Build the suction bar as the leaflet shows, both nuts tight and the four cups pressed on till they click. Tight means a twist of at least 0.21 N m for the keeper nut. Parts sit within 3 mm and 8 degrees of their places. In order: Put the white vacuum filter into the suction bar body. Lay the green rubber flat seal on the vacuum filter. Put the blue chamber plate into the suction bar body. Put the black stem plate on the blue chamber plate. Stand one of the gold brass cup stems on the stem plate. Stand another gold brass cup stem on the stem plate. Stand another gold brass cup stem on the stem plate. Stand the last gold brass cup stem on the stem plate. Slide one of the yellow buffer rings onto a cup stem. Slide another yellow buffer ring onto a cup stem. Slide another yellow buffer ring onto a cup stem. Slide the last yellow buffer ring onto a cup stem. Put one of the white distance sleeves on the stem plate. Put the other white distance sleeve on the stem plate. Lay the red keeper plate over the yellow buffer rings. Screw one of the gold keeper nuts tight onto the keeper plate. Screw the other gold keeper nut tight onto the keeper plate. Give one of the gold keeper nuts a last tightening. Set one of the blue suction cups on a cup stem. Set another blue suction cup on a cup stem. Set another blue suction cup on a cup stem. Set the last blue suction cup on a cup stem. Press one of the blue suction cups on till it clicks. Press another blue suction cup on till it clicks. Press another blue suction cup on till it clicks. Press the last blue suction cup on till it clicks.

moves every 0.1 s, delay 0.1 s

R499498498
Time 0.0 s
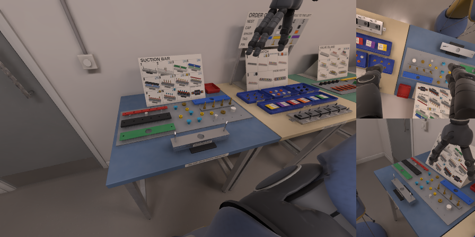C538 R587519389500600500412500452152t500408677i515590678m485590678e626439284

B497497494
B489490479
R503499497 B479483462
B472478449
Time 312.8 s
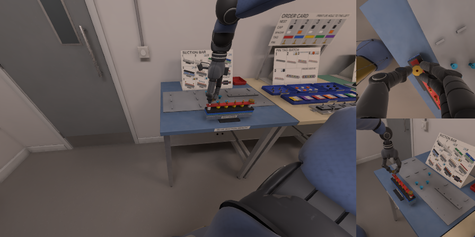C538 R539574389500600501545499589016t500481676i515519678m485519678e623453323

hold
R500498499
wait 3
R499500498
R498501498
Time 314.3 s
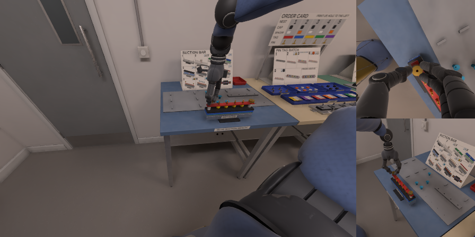C538 R539576389500600500545500589015t500481676i515519678m485519677e623454324

R500498498
hold
hold
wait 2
R499500498
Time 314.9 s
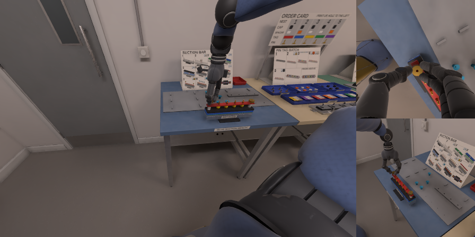C538 R539576389500600500545500589015t500481676i515519678m485519677e624454324

R499502498
R500503499
R500504499
R500503499
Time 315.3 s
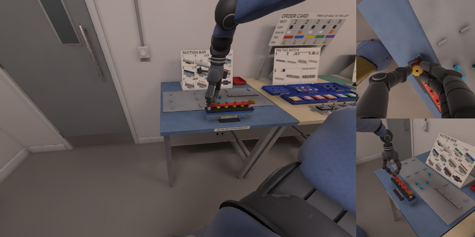C538 R539578389500600500545500589015t500481676i515519678m485519677e624454325

R500501499
R500498499
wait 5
R500499499500502500500
R500499499500511500500t500509496i500493497
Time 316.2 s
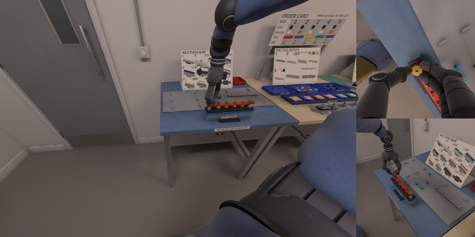C538 R539578388500600500546500589015t500481677i515519677m485519677e624454325

R500499499500522500500m500495499
R499499500500533500500t500510496i500493498
R499498500501543500500
R499498500501547500500
